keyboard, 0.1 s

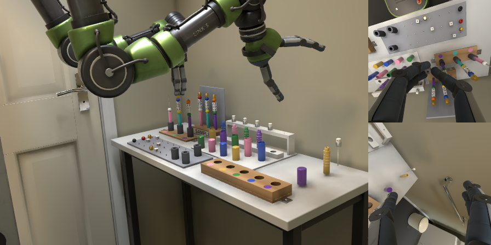R 267 116 926, 77 58 26, 61 -79 -5, 126, tips 0 -75 146, 12 74 147, -12 74 147. L -35 213 1370, 3 100 -5, -28 5 96, 3, tips 0 11 145, 12 -7 147, -12 -11 147. Base. Camera 416, -2 24 97, 100 7 0

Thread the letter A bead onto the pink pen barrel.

L> a6 r1 w23 k1 e1 x3
